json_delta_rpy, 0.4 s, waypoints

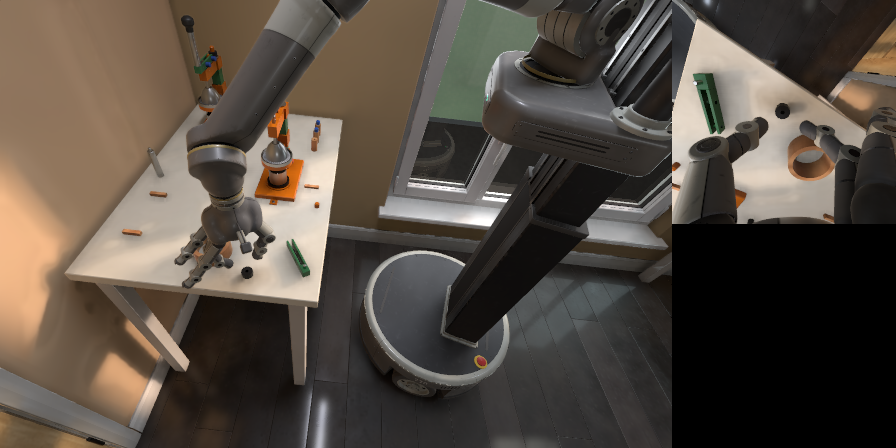R 561 428 835, 0 0 -100, 70 72 0, 42, tips 0 -34 176, 30 118 163, 0 32 178, -30 124 158. Base. Camera 254 767 1426, 18 -65 -74, -93 -35 8

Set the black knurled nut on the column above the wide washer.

{"arm": {"position": {"x": -1.2, "y": -1.4, "z": -51.7}, "rotation": {"roll": -0.1, "pitch": 0.0, "yaw": 0.0}, "thumb": {"thumb_x": 0.0, "thumb_y": 0.1, "thumb_z": 0.1}, "index": {"index_x": 0.0, "index_y": 6.7, "index_z": -6.6}, "middle": {"middle_x": 0.0, "middle_y": -0.5, "middle_z": 0.7}, "ring": {"ring_x": 0.0, "ring_y": 1.9, "ring_z": -1.3}}, "base": {"forward": -0.1, "left": 0.0, "turn_left": 0.0}}
